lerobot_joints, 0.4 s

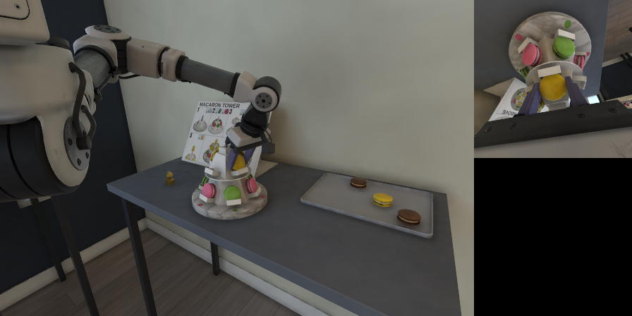R joints -37 112 101 117 94 94 39, 699 -52 989, 23 45 -86, -89 46 0, 47. Torso joints 682. Base. Camera 104 -311 1225, 87 38 -32, 39 -92 -5
{"j1.pos": -36.6, "j2.pos": 112.0, "j3.pos": 100.8, "j4.pos": 117.3, "j5.pos": 94.0, "j6.pos": 94.2, "j7.pos": 38.5, "grip.pos": 42, "t1.pos": 682.0, "forward.pos": 0.0, "left.pos": 0.0, "turn_left.pos": 0.0}

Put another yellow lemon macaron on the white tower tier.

{"j1.pos": -36.1, "j2.pos": 111.6, "j3.pos": 101.5, "j4.pos": 117.3, "j5.pos": 94.6, "j6.pos": 94.0, "j7.pos": 38.0, "grip.pos": 56, "t1.pos": 681.9, "forward.pos": -0.3, "left.pos": -0.1, "turn_left.pos": 0.0}
